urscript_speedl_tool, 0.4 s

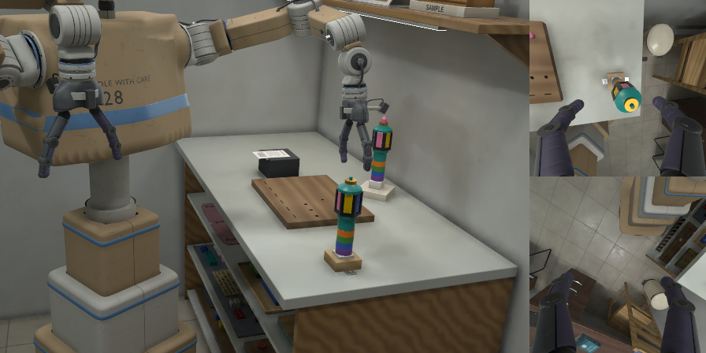R -309 347 1017, 0 100 0, 66 0 75, 126, tips 0 -74 146, 0 74 147. L 238 440 1378, 8 99 -15, 31 -16 -94, 103, tips 0 60 146, 0 -59 147. Base. Camera 701, 2 34 94, 100 -5 0

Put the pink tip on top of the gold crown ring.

speedl(in_tool([0.001, 0.002, -0.001, 0.00, 0.00, 0.00]), a=5) # right
rq_move(0) # right
set_thumb([0.000, 0.000, 0.000]) # right
set_index([0.000, 0.000, 0.000]) # right
speedl(in_tool([0.102, -0.175, 0.081, 0.11, -0.01, 0.00]), a=5) # left
rq_move(105) # left
set_thumb([0.000, -0.023, 0.001]) # left
set_index([0.000, 0.038, 0.001]) # left
set_base([0.000, 0.000, 0.000])
